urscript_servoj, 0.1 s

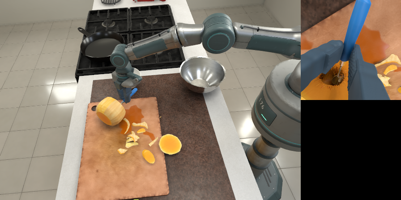R joints 11 76 38 7 65 -60, 791 -126 995, 3 10 -99, -71 70 5, 14. Torso joints 375. Camera 693 546 1792, -1 -63 -77, -100 8 -4
servoj([0.1981, 1.3287, 0.6584, 0.1183, 1.1397, -1.0415])
rq_move(215)
set_torso([0.375])

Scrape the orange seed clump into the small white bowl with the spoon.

servoj([0.2110, 1.3722, 0.5686, 0.1884, 1.2474, -0.9417])
rq_move(254)
